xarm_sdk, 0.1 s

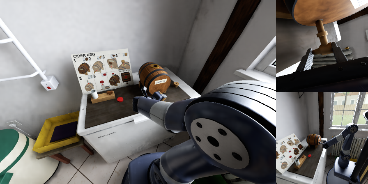R 406 -86 66, 46 -76 -46, 7 -49 87, 49. Base. Head -10 42. Camera 21 140 505, 73 -12 -67, -17 -99 0
arm.set_servo_cartesian([406.3, -85.6, 65.7, 118.2, -10.2, 26.1])
arm.set_gripper_position(381)
base.move(0.0, 0.0, 0.0)
head.move(-9.5, 41.9)

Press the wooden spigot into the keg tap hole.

arm.set_servo_cartesian([415.0, -83.8, 66.8, 118.3, -10.4, 26.8])
arm.set_gripper_position(304)
head.move(-9.5, 41.8)
